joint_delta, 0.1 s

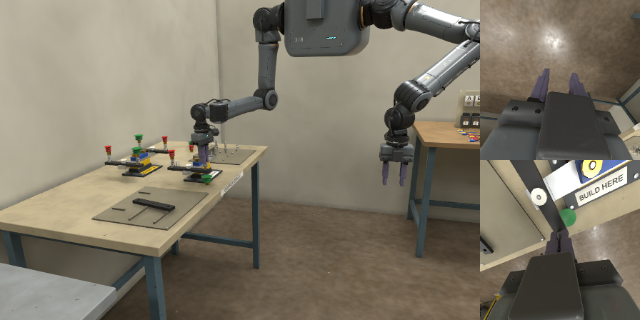R joints -4 0 13 94 58 -92 19, 349 -392 117, 0 1 -100, -100 0 0, 9. L joints 38 69 -80 108 -54 -27 135, 301 370 137, 0 0 -100, 30 -96 0, 41. Torso joints 704. Base. Camera 1493 581 544, -79 -54 -28, -56 83 -3

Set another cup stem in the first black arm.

R504490510492495512494491 B500500500
